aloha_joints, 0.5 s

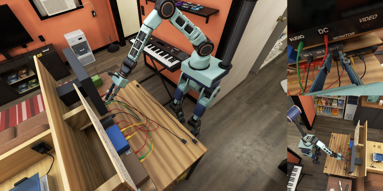R joints 30 39 10 104 -51 -16 30, 697 -188 202, 77 -1 -64, -1 -100 0, 29. Torso joints 428. Base. Camera 800 487 889, -32 -58 -74, -80 59 -11
[0.531, 0.688, 0.178, 1.823, -0.887, -0.280, 0.524, 0.21, 0.428, 0.000, 0.000, 0.000]

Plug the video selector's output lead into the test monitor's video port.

[0.834, 0.561, 0.297, 2.073, -1.381, -0.480, 0.643, 0.21, 0.428, 0.000, 0.000, 0.000]
